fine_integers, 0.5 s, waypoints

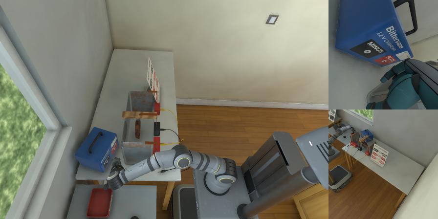R 605 -72 881, -22 -28 -93, 44 -88 16, 29, tips 13 11 104, 13 68 106, 6 37 62. Base. Camera 429 379 1906, -6 -65 -76, -100 1 7
60535,-7224,88149,28128,6211,-4046,2930,1251,1054,10437,1332,6793,10581,566,3696,6207,0,0,0

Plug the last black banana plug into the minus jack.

59131,-9867,87921,25574,7858,-8328,2965,1256,1017,10436,1328,6787,10583,565,3697,6217,5,0,0
